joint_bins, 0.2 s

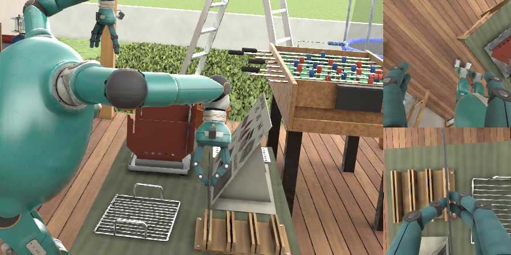R joints 133 122 -115 121 -94 99 53, 307 -533 153, -17 -30 -94, -87 50 -1, 0, tips 0 -6 145, 12 8 146, -12 8 146. L joints 119 110 -64 114 120 -112 143, 348 389 336, 0 0 -100, 26 -97 0, 126, tips 0 75 145, 12 -74 147, -12 -74 147. Torso joints 416. Base. Camera -411 -1728 708, 46 84 -29, 88 -46 7

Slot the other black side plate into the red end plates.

130 121 136 136 138 136 143 1 128 128 128 128 128 128 128 128 128 128 128 128 128 128 128 128 255 128 128 128 128 128 128 128 128 128 128 128 128 128
